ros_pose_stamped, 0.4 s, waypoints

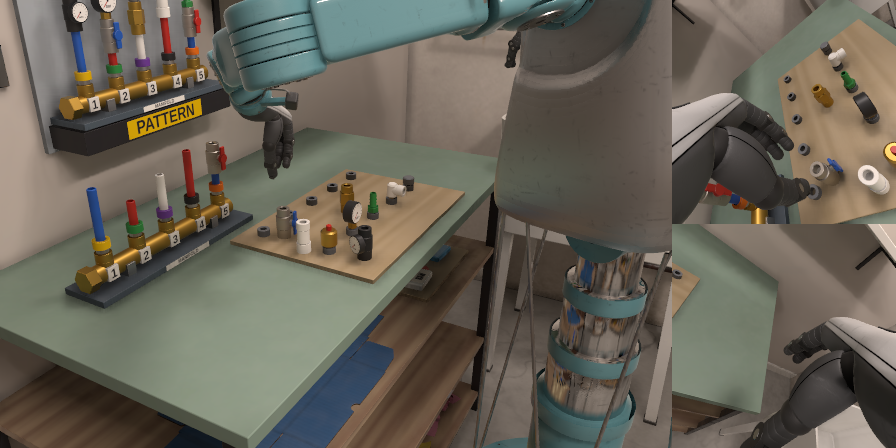R 378 -293 261, 0 0 -100, 100 0 0, 96, tips 15 -12 123, 21 106 124, 4 106 125. L 453 325 160, 0 -1 -100, -58 82 -1, 35, tips 15 -22 124, 21 -72 125, 4 -72 125. Base. Camera -410 901 529, 70 -57 -42, -64 -77 -1
right_pose: {position: {x: 0.3776, y: -0.2925, z: 0.2612}, orientation: {x: -0.707, y: -0.707, z: 0.000, w: 0.000}}
right_gripper: {position: 0.0960}
right_thumb: {thumb_x: 0.0150, thumb_y: -0.0120, thumb_z: 0.1231}
right_index: {index_x: 0.0212, index_y: 0.1056, index_z: 0.1243}
right_middle: {middle_x: 0.0040, middle_y: 0.1063, middle_z: 0.1253}
left_pose: {position: {x: 0.4529, y: 0.3251, z: 0.1596}, orientation: {x: 0.304, y: -0.953, z: 0.005, w: 0.002}}
left_gripper: {position: 0.0350}
left_thumb: {thumb_x: 0.0150, thumb_y: -0.0221, thumb_z: 0.1243}
left_index: {index_x: 0.0208, index_y: -0.0720, index_z: 0.1250}
left_middle: {middle_x: 0.0036, middle_y: -0.0722, middle_z: 0.1255}
base: {forward: 0.0000, left: 0.0000, turn_left: 0.000}

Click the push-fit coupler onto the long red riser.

right_pose: {position: {x: 0.3779, y: -0.2926, z: 0.2609}, orientation: {x: -0.707, y: -0.707, z: 0.000, w: 0.000}}
left_pose: {position: {x: 0.4014, y: 0.3130, z: 0.0962}, orientation: {x: 0.266, y: -0.964, z: 0.000, w: 0.003}}
left_gripper: {position: 0.0354}
left_thumb: {thumb_x: 0.0154, thumb_y: -0.0211, thumb_z: 0.1243}
left_index: {index_x: 0.0207, index_y: -0.0722, index_z: 0.1250}
left_middle: {middle_x: 0.0037, middle_y: -0.0723, middle_z: 0.1255}
base: {forward: -0.0002, left: -0.0001, turn_left: 0.000}
